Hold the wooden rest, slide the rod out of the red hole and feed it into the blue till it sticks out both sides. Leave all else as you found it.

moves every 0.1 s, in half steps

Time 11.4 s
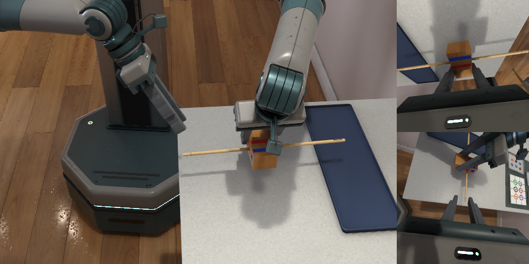C542 R488678449551584479503475403033e377629499 L529693456496587550400500491049e549621505

L495492508500518500500
L498494506
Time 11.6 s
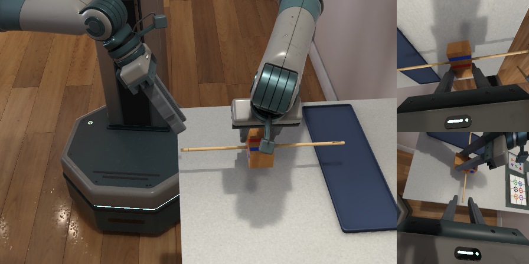C542 R488678449551584479503475403033e377629499 L529693456498587550400500497049e549621505

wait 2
L498496502
hold
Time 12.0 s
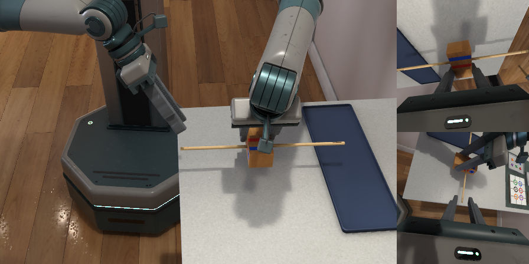C542 R488678449551584479503475403033e377629499 L529693456499587550400500497049e549621505

R498500502
R500506500
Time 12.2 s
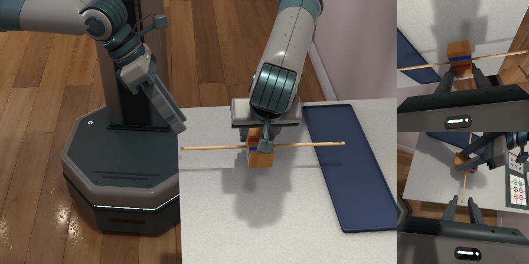C542 R488679449551584479503475403033e377629499 L529693456499587550400500497049e549621505

R500518498
R505534492
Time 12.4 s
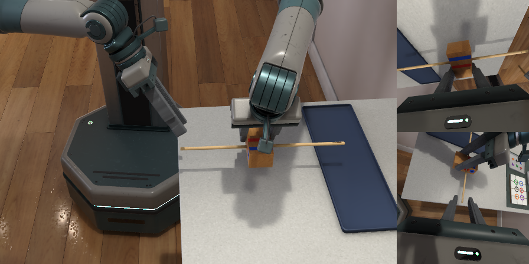C542 R489681448551584479503475403033e377630499 L529693456499587550400500497049e549621505

R509548489
R513552487
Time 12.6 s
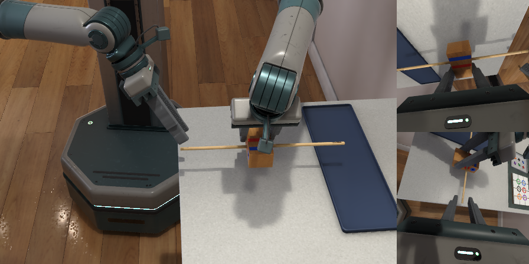C542 R490685447551584480503475403033e379632499 L529693456499587550400500497049e549621505

R515550489
R512536493
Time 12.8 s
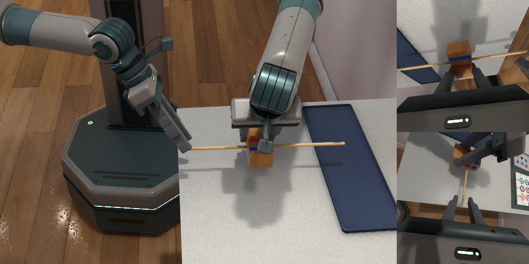C542 R491690446551584480503475403033e381635500 L529693456499587550400500497049e549621505

R508522497
R502510498
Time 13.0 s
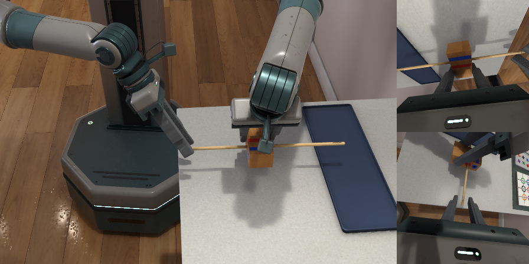C542 R492692445551584480503475403033e382637500 L529693456499587550400500497049e549621505

hold
hold
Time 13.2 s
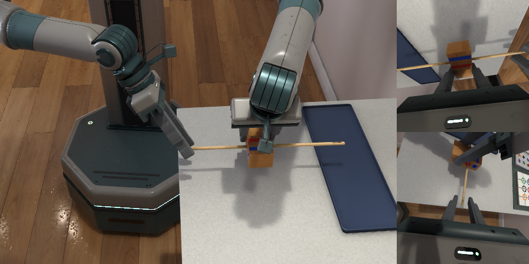C542 R492693445551584479503475403033e383637500 L529693456499587550400500497049e549621505

R498496504500500500467
hold
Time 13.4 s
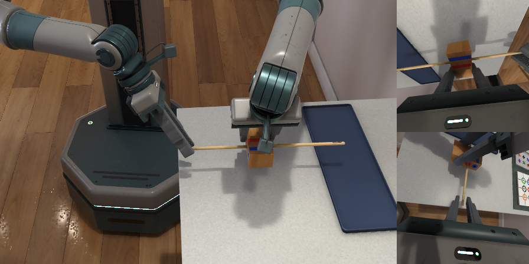C542 R492692445551584480503475403008e383637500 L529693456499587550400500497049e549621505

hold
hold
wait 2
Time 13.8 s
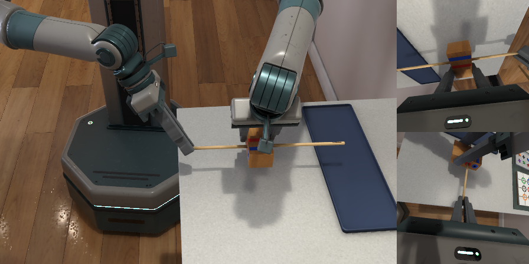C542 R492692445551584479503475403006e383637500 L529693456499587550400500497049e549621505

R488498503
R474498502
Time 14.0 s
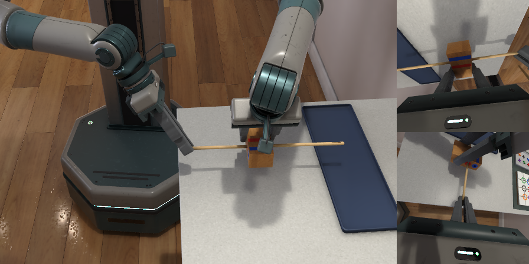C542 R491692445551584479502475403006e382637500 L529693456499587550400500497049e549621505

R448498501
R426498501
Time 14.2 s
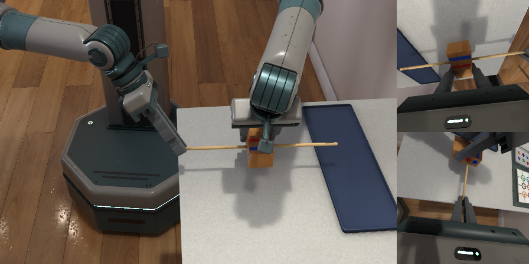C542 R486692445551584479502474403006e378637500 L529693456499587550400500497049e549621505

R408498502
R400498501
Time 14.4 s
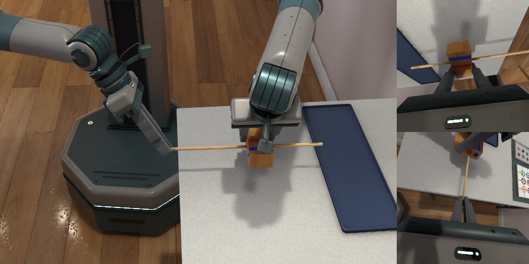C542 R478692445551583479502474403006e371638500 L529693456499587550400500497049e549621505

R398498501
R398498501
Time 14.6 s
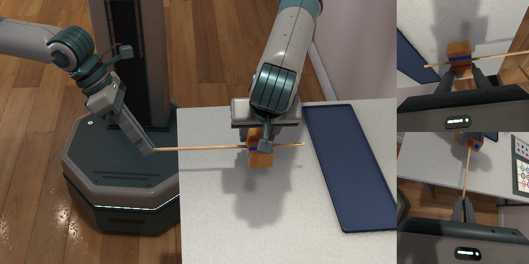C542 R469692444551583479502474403006e362638500 L529693456499587550400500497049e549621505

R396500501
R396500501
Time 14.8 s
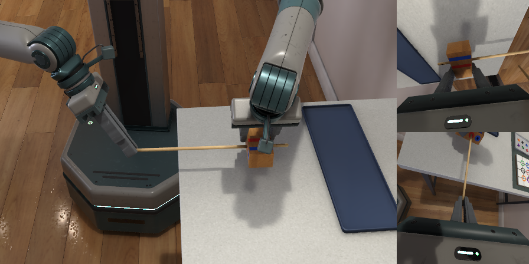C542 R460693444551583479502474403006e354638501 L529693456499587550400500497049e549621505

R396500499
R398500499
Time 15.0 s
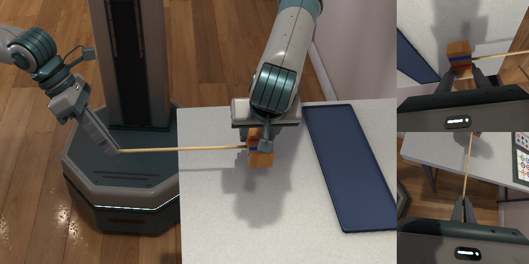C542 R450693444551584479502474403006e346639503 L529693456499587550400500497049e549621505

R408498502
R422498501
